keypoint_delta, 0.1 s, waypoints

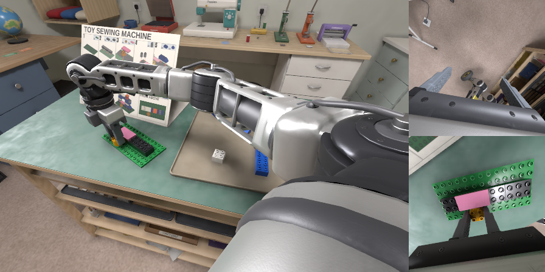R -268 373 405, 0 100 0, 79 0 -61, 30. L -512 283 -250, 0 100 0, -5 0 100, 110. Base. Head -47 42. Camera 406, 0 67 74, 100 0 0

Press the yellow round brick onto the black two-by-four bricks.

R500506500508500494492500506 L500500500501500500499500500 B500500500 E504499
